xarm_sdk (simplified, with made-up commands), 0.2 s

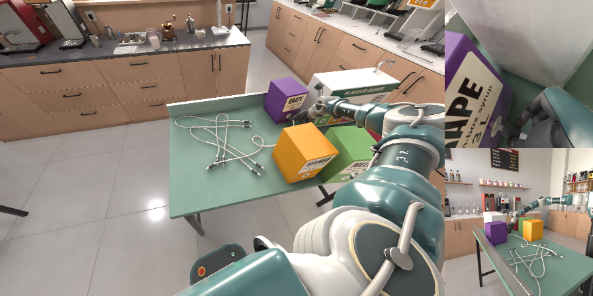R 536 -642 53, 58 41 -70, -1 -86 -51, 2, tips 15 35 124, 16 59 125, 7 45 63, -10 43 56, -22 42 51. Base. Camera 120 -37 611, 56 -24 -80, -40 -92 0
arm.set_servo_cartesian([535.7, -642.3, 53.5, -143.7, -29.8, -20.5])
arm.set_gripper_position(22)
arm.move_thumb(14.7, 34.6, 124.1)
arm.move_index(15.7, 59.2, 125.0)
arm.move_middle(6.7, 45.0, 62.7)
arm.move_ring(-10.0, 43.1, 55.7)
arm.move_little(-22.1, 42.4, 50.7)
base.move(0.0, 0.0, 0.0)

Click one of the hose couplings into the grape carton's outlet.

arm.set_servo_cartesian([536.8, -641.9, 53.7, -143.7, -29.9, -20.5])
arm.set_gripper_position(4)
arm.move_thumb(16.2, 56.7, 116.1)
arm.move_index(19.2, 38.6, 117.0)
arm.move_middle(6.7, 45.1, 62.9)
arm.move_ring(-10.4, 42.6, 55.8)
arm.move_little(-21.5, 42.0, 50.8)
base.move(0.1, 0.0, 0.0)
